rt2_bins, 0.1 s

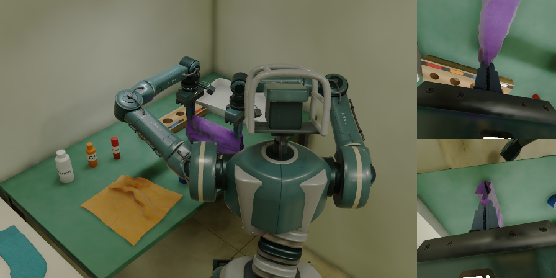R 359 117 116, 0 0 -100, -85 53 0, 2. L 472 300 115, 1 0 -100, -85 53 -1, 2. Base. Camera -979 115 1073, 80 7 -59, 8 -100 -1

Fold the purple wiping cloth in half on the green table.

0 136 123 120 128 128 128 247 136 123 119 128 128 128 247 128 128 128
